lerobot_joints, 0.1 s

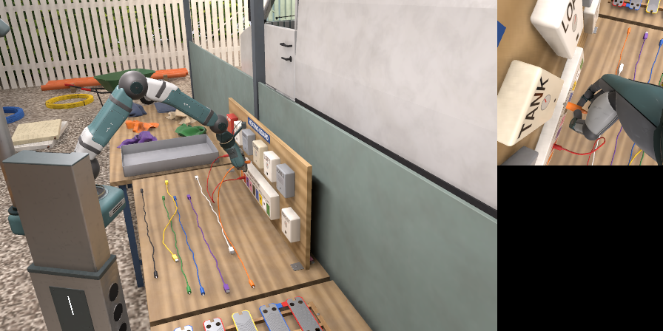R joints 52 34 95 29 121, 466 -488 274, 77 -15 -62, -64 -30 -71, 2, tips 18 33 107, 19 55 110, 7 44 63. Torso joints 707. Base. Camera -1081 -852 964, 89 20 -40, 20 -98 -4
{"j1.pos": 52.1, "j2.pos": 33.5, "j3.pos": 95.2, "j4.pos": 29.2, "j5.pos": 121.0, "grip.pos": 2, "thumb_x.pos": 17.6, "thumb_y.pos": 33.0, "thumb_z.pos": 107.2, "index_x.pos": 18.7, "index_y.pos": 55.2, "index_z.pos": 109.6, "middle_x.pos": 6.6, "middle_y.pos": 44.4, "middle_z.pos": 63.1, "t1.pos": 707.5, "forward.pos": 0.0, "left.pos": 0.0, "turn_left.pos": 0.0}

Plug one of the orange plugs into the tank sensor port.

{"j1.pos": 52.2, "j2.pos": 34.3, "j3.pos": 93.9, "j4.pos": 29.9, "j5.pos": 121.1, "grip.pos": 0, "thumb_x.pos": 18.7, "thumb_y.pos": 45.4, "thumb_z.pos": 100.0, "index_x.pos": 21.5, "index_y.pos": 41.1, "index_z.pos": 99.9, "middle_x.pos": 6.6, "middle_y.pos": 43.9, "middle_z.pos": 63.3, "t1.pos": 707.4, "forward.pos": 0.0, "left.pos": 0.0, "turn_left.pos": 0.0}
